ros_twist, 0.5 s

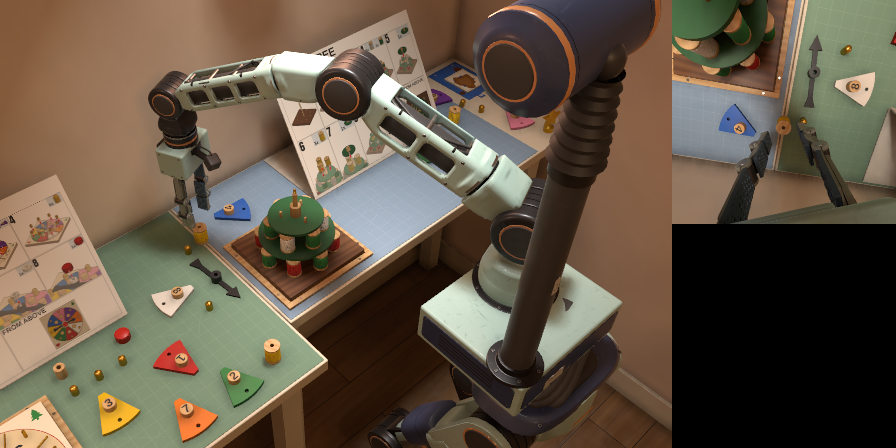R 617 289 93, -1 -1 -100, -44 90 0, 46. Base. Camera -401 780 1125, 54 -46 -70, -65 -76 0

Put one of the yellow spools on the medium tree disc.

twist: {linear: {x: 0.000, y: -0.001, z: -0.043}, angular: {x: 0.00, y: 0.00, z: 0.00}}
gripper: {position: 0.046}
cmd_vel: {linear: {x: 0.000, y: 0.000}, angular: {z: 0.000}}
